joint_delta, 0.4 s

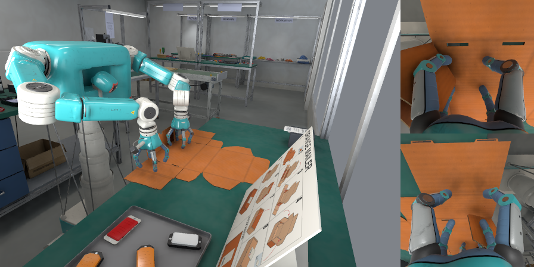R joints 68 46 -71 92 82 -75 -77, 486 -175 37, 1 14 -99, -70 71 10, 77, tips 0 -44 123, 45 0 123, 0 45 123, -45 0 123. L joints 65 25 -64 82 67 -90 -70, 471 78 15, -1 -1 -100, 71 70 -1, 75, tips 0 44 122, 45 0 123, 0 -45 123, -44 0 123. Torso joints 414. Base. Camera 933 -836 475, -34 86 -37, 92 39 5

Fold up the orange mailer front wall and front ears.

R528411495442485488536498t500500500i499500500m500498500r500500500 L490500496496493514498501t500501501i501500501m500501500r494500500 B500500500
